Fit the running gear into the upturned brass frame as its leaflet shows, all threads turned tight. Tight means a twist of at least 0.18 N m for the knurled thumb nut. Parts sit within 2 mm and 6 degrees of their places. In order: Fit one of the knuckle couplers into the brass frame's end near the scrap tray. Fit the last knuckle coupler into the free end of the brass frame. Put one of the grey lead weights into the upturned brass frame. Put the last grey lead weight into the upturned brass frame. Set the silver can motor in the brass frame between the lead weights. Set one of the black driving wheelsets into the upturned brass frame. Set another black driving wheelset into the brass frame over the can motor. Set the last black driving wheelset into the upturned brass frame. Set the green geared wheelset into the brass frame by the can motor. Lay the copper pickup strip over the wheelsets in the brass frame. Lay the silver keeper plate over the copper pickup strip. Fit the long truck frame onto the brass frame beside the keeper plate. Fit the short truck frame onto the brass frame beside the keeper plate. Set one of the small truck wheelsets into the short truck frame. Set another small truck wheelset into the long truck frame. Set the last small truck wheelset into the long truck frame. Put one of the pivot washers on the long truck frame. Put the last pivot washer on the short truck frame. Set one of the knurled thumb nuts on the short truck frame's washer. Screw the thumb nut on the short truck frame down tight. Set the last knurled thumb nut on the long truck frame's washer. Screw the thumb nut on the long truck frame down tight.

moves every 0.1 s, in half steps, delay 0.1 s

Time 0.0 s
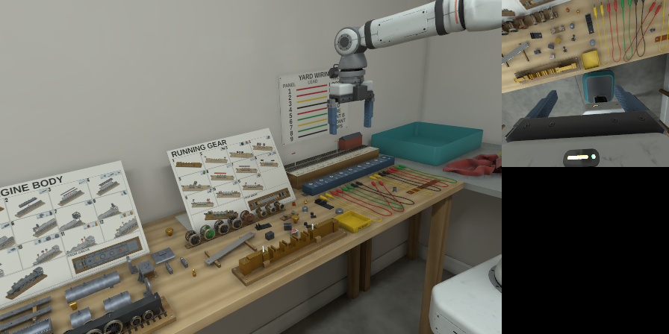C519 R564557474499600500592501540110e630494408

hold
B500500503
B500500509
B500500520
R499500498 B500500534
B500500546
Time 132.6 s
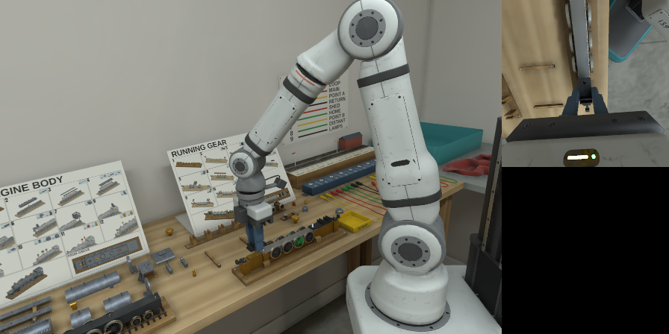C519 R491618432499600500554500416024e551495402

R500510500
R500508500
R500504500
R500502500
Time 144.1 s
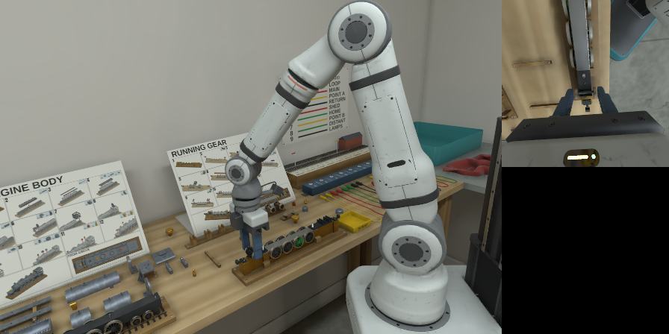C519 R489620430499600500553500415048e549496402

R502480506
R503492516
R507500540
R513500567
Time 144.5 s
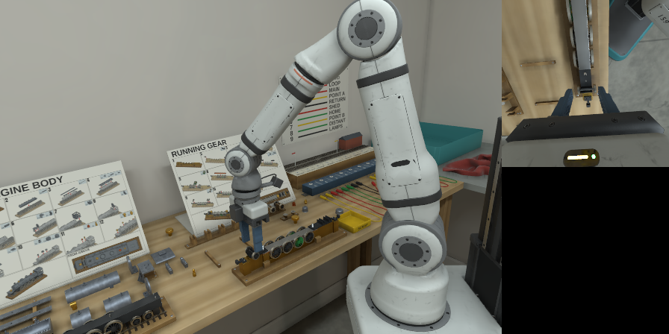C519 R489617433499600500553500415048e550496403

R518500589
R520500601
R522500606502498499500
R522500606
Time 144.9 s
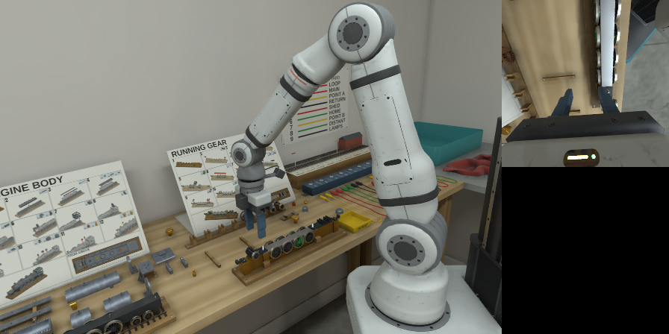C519 R493617453499600500553500415048e548497411

R522500606
R522500606
R522504606
R522512606
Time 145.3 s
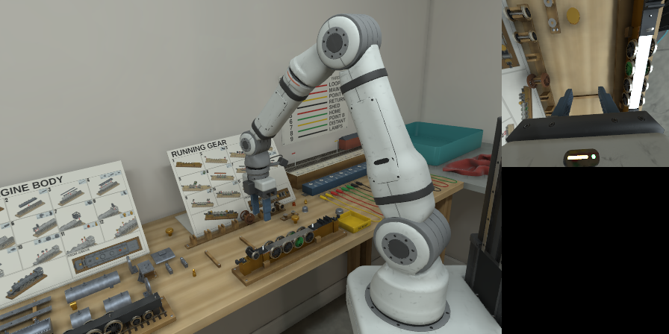C519 R498617476500600500554500416048e546501423

R522520606
R521526605500500500500
R519528597
R516528583
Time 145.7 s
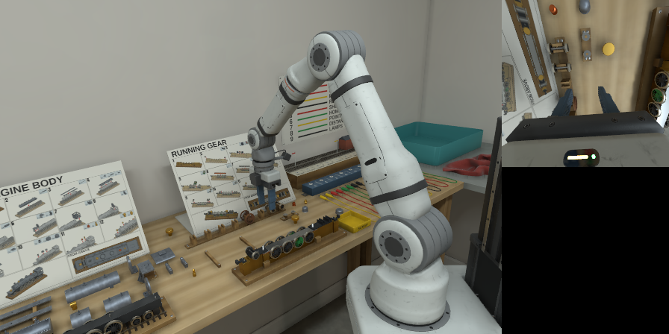C519 R503622499500600499554500416048e543509438

R512522555
R507514527
R501506510
hold
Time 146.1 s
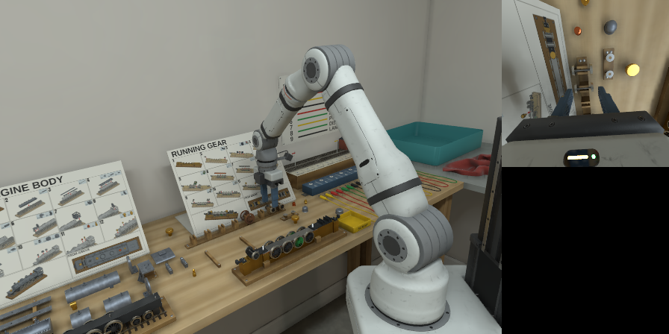C519 R505626509500600500554500416048e542513444

hold
hold
hold
R500508500
R499518498
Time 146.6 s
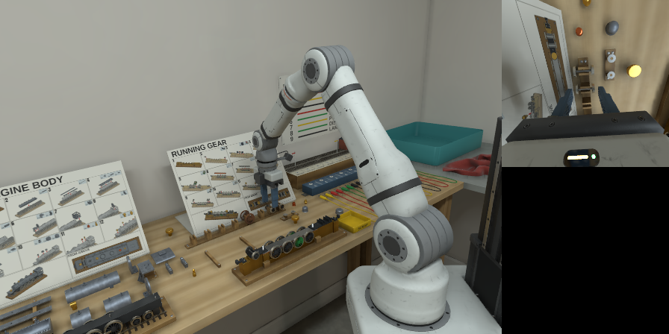C519 R505626509500600500554500416048e542513444

R499524498
R500522500
R500516500
R500510500
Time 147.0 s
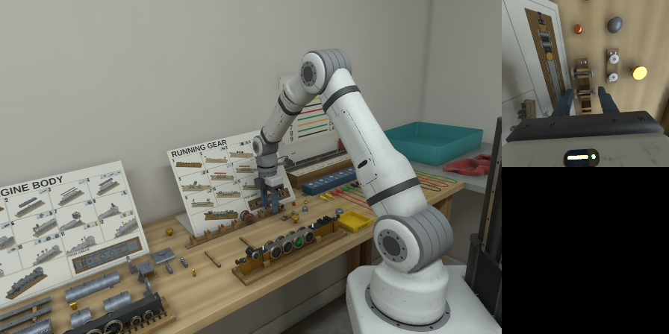C519 R505631509500600500554500416048e541514446

hold
hold
R500498500500502500460
R500500500500502500460
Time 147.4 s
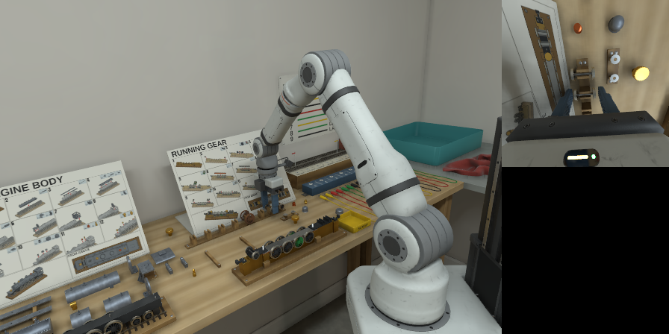C519 R505632509500600500553500415048e541515446

R500500500500500500460
R500500500500500500460
R500500500500500500490
R500500500500500500490
R500500500500500500490
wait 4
R500488500
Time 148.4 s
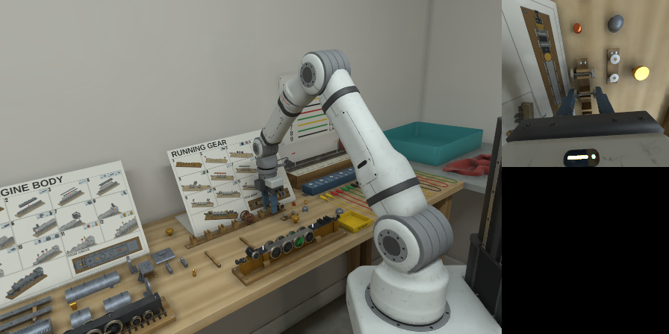C519 R505632509500600500553500415037e541515446

R500474500
R502458499
R503450497
R512450486
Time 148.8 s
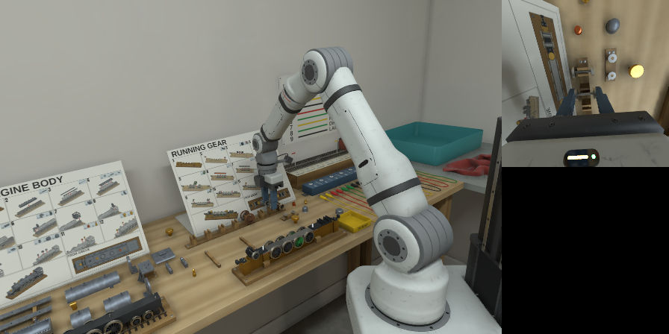C519 R505625509500600500553500415037e543512443

R526454469
R541470447
R555488430
R561498421
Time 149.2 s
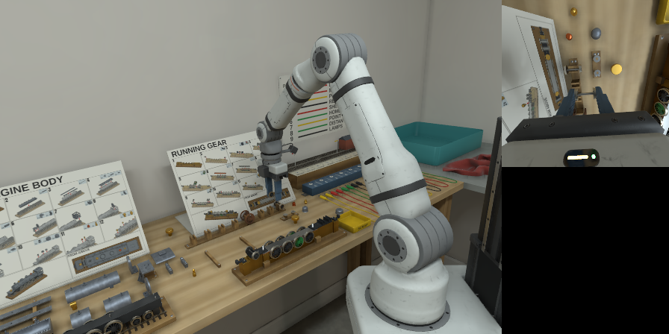C519 R511617500499600500553501415037e549504432

R564500418
R564498418
R564498418
R564500418
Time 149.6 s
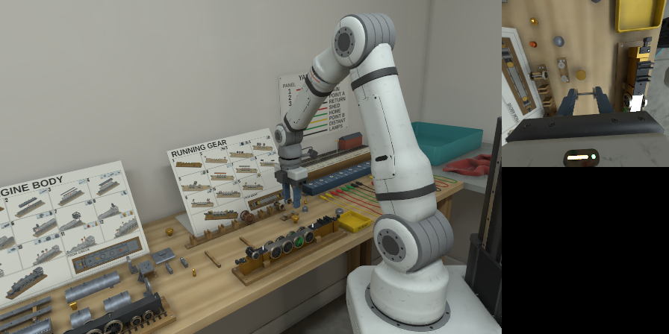C519 R525617483499600501553501415037e558497418

R563500421
R554500432
R541500447
R525502467
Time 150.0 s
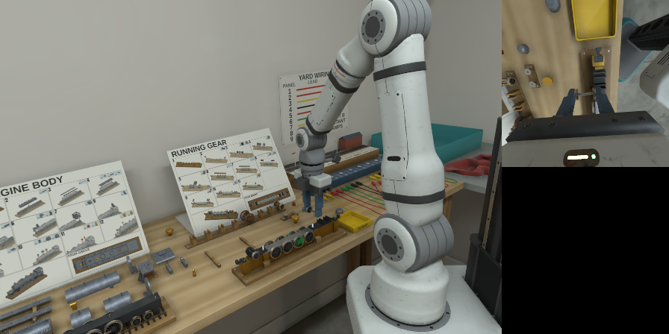C519 R538617467499600501553501415037e565494405

R512504486
hold
R500500500
hold
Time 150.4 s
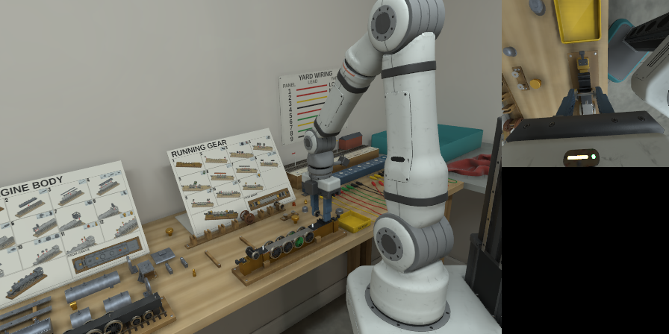C519 R540618464500600500553500415037e566494403

hold
R500500500
hold
R500502500
R500510500
R500518500
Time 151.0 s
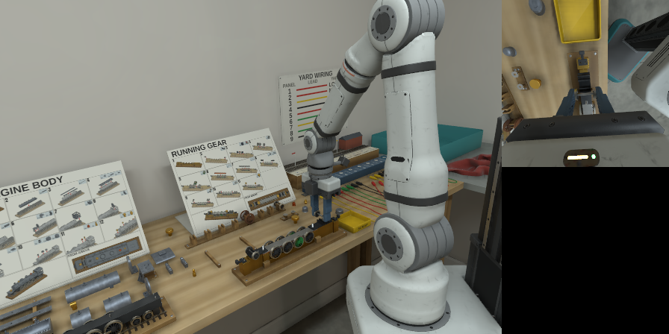C519 R540619464500600500553500415037e566494404

R500522500
R500520500
R498512501
R500506500
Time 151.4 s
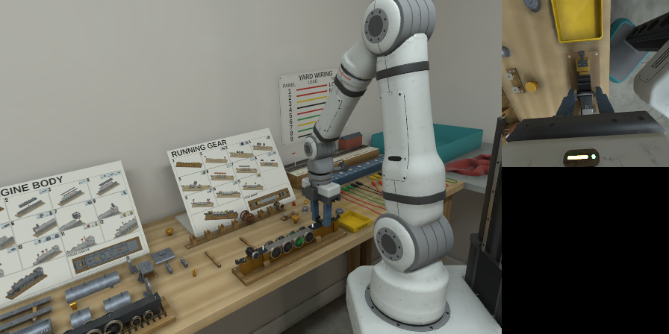C519 R540623464500600500553500415037e564494408

hold
hold
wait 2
R500500500500498500510
R500500500500498500508
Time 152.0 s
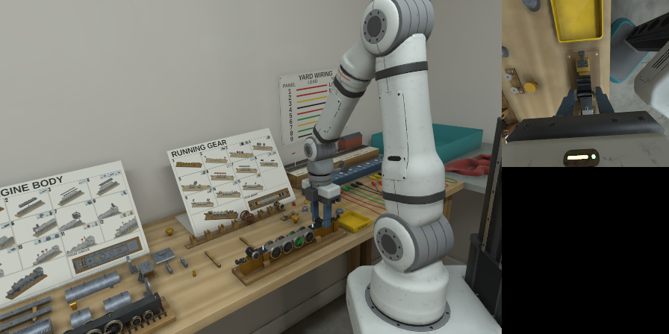C519 R540623464500600500554500416037e564494408

hold
hold
hold
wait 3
R500490500500500500504
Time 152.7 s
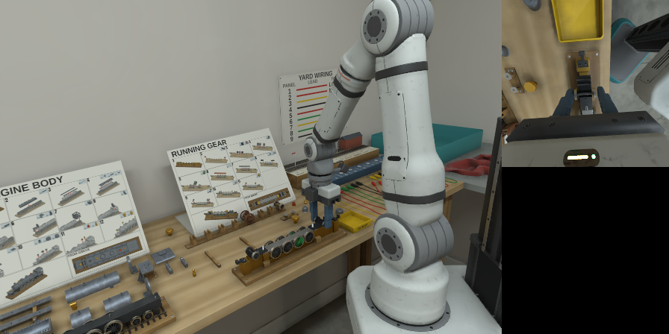C519 R540623464500600500554500416045e564494408

R500480500
R499472498
R498470501
R496480506
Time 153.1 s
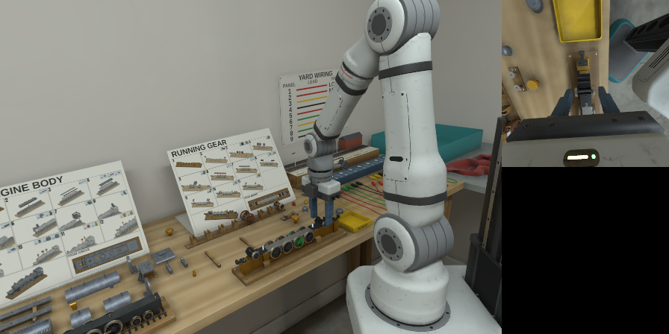C519 R540619464500600500554500416049e566494403

R492492515
R481498538
R466500564
R456502584500502500500
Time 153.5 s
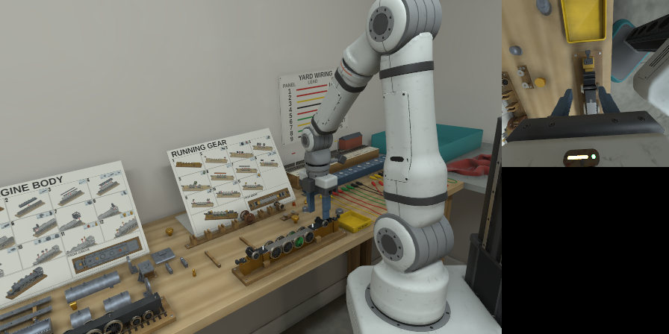C519 R537617469500600500554500416049e563495410

R450500592
R449500594
R449504594
R449514596
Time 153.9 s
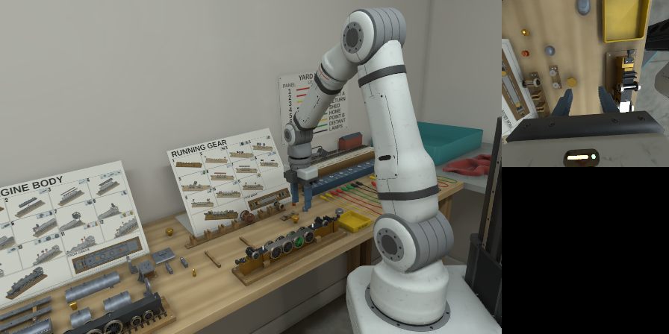C519 R526617489500600500553500415049e555500426

R449524596
R453532587
R460534576
R474526550
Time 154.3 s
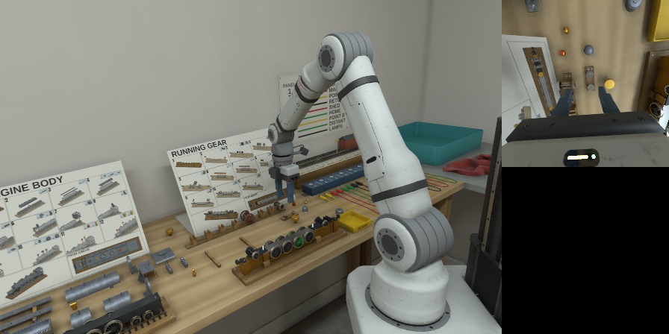C519 R516622509500600500553500415049e547510443

R487518525
R496508508
R499502503
hold
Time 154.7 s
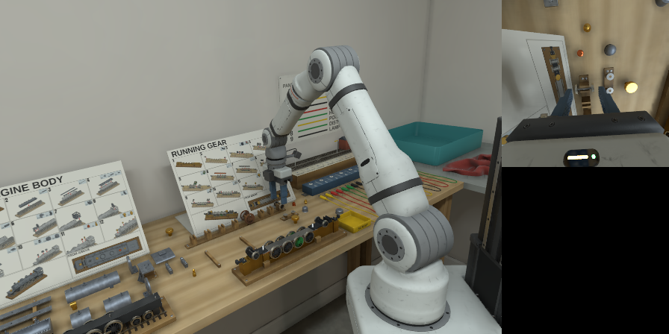C519 R513626514500600500553500415049e546513446

hold
hold
R500502500500500500497
R500504500
R500510500
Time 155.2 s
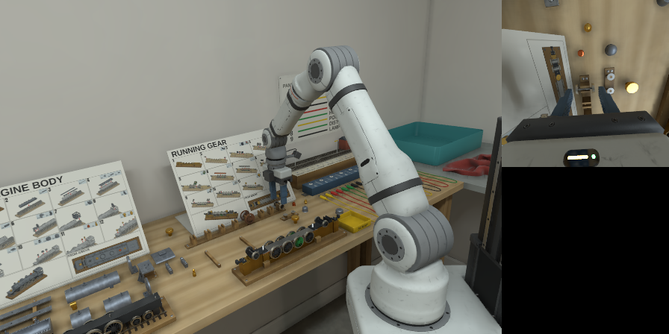C519 R513626514500600500553500415047e545513446

R500514500
R501518502
R501520502
R500518500
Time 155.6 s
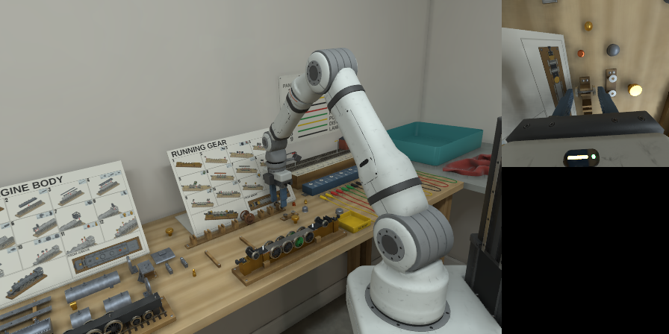C519 R513630515500600500553500415046e545515448

R499512498
hold
R500500500
R500498500501500502460
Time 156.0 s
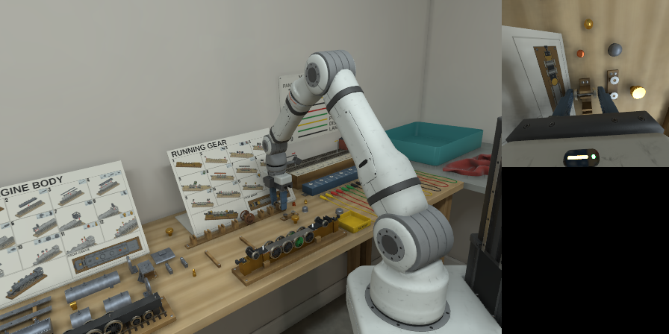C519 R513632514500600500553500415046e544515449

R500500500501500502460
R500500500500502500460
R500500500499502498490
R500500500500500500490
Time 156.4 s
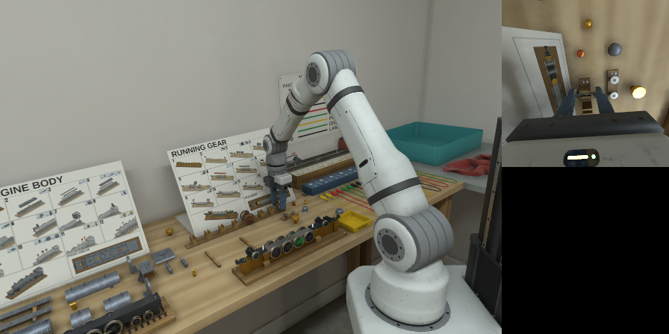C519 R513631515500600500552500415037e544515449

R500500500500498500490
R500500500500500500500
hold
hold
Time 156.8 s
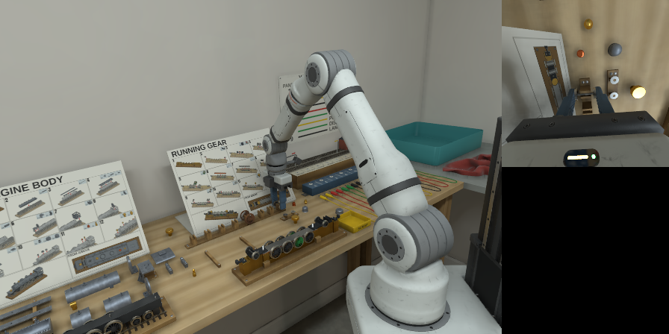C519 R513631515499600500553501415037e544515449

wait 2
R500490500
R500476500
R502458499
R503448497
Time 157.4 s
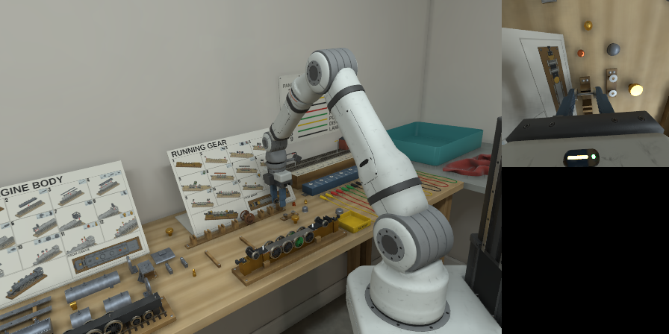C519 R513627514499600500553501415037e545513447

R512448484
R523454467
R539470445
R550486427
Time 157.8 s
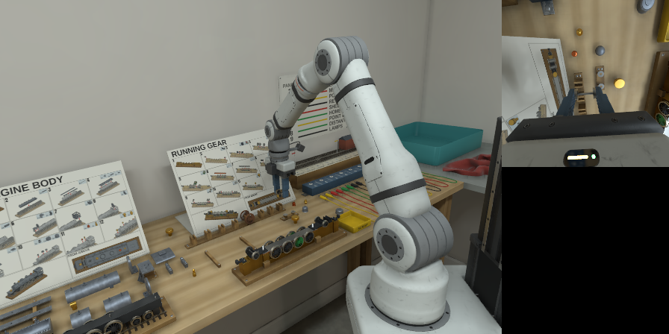C519 R518617508499600501553501415037e550506438

R555496417
R558498414
R559500416
R559500416499498498500
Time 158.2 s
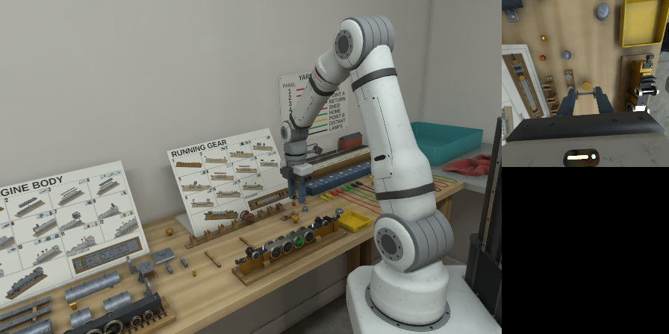C519 R530617489499600501553501415037e558499423

R559500416
R557500416
R550500427
R538500443
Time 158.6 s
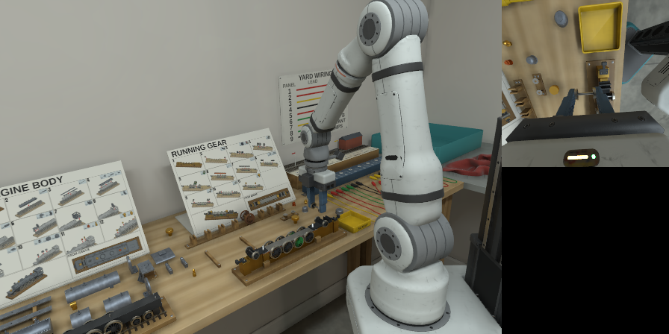C519 R542617472500600501553501415037e565494408

R523502467
R512504486
hold
R499500498
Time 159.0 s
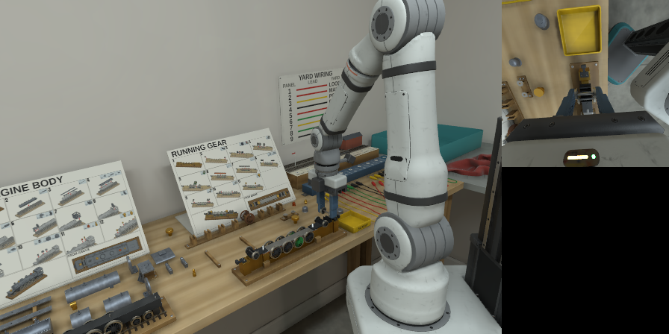C519 R546618467500600501553501415037e567494404

hold
R500500500
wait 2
R500510500
R500520500
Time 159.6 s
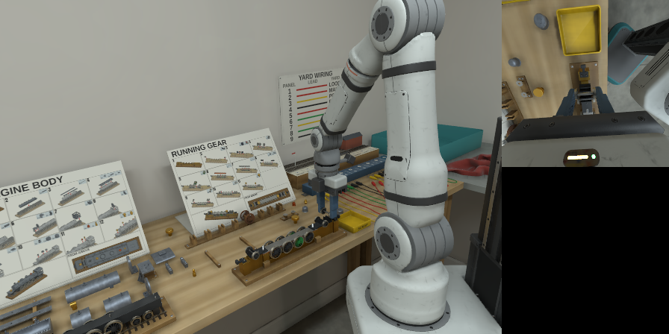C519 R546618467500600501553501415037e567494405

R498522501
R500518500
R500512500501500502500
R500506500
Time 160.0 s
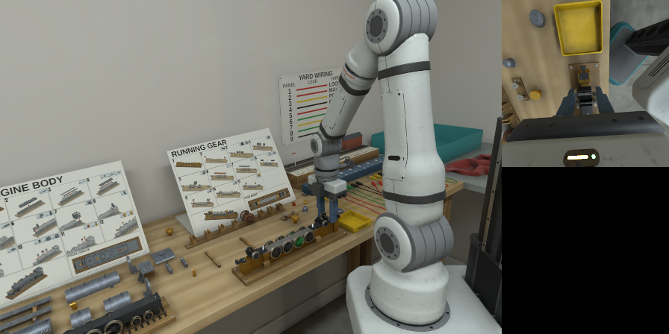C519 R546622467500600501553500415037e565494409

R500502500
hold
hold
R500500500500500500510
R500500500500500500508
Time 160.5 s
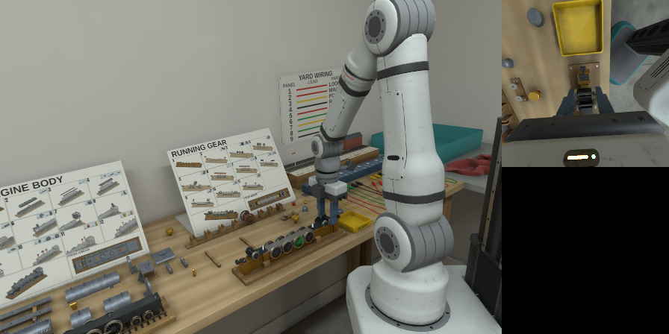C519 R546623467499600501553501415037e565494409

hold
hold
hold
hold
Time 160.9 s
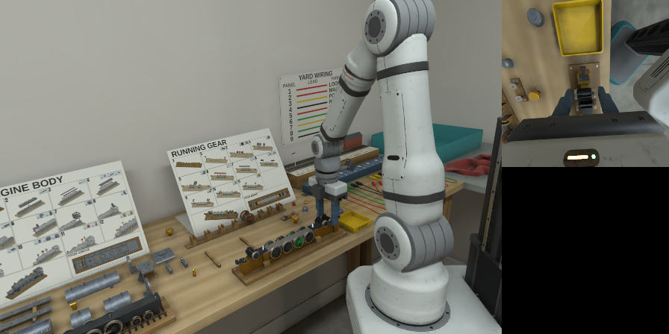C519 R546623467499600501553501415047e565494409

hold
hold
hold
R500490500
R500480500
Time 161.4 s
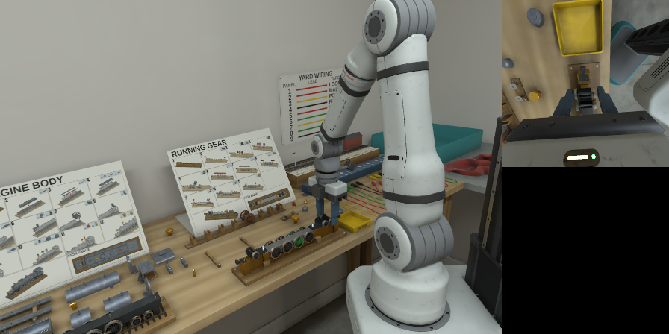C519 R546622467499600501553501415045e566494408

R500472500
R498472501500498500478
R497482503500496500500
R494492508500490500500
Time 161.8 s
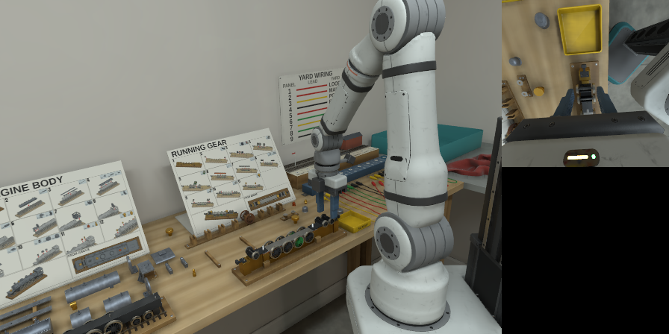C519 R545617467499600501555501416034e567494404

R487498523500472500500
R479500538500454500500
R472502551499440498500
R468500557500432500500
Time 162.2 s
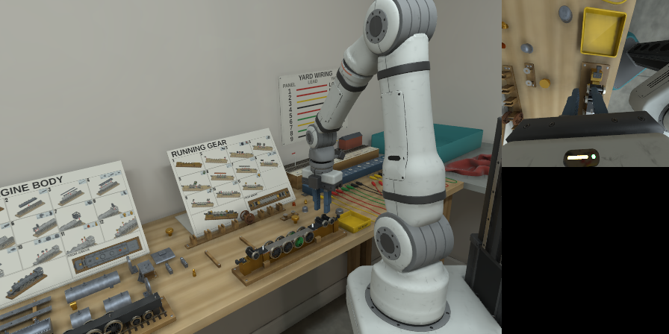C519 R541617475500600501578501437023e564495411

R469500559500430500500
R469502559500430500500
R467506559500430500500
R467514559500428500500
